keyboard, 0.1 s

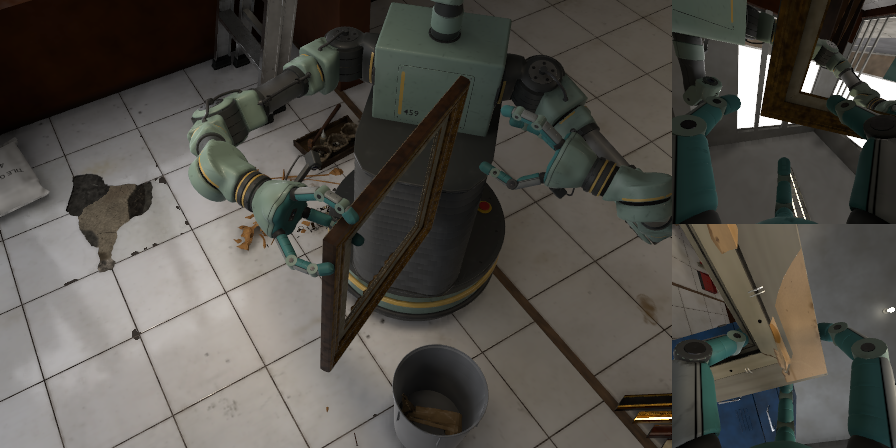R 0 698 482, 82 1 -57, -41 -69 -60, 75, tips 0 -46 146, 42 21 146, -36 24 146. L 275 718 713, -82 -1 57, -43 67 -61, 107, tips 0 61 147, 54 -31 146, -53 -31 147. Camera 1713, -1 81 59, 100 1 0

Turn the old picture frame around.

R> x15 L> x1
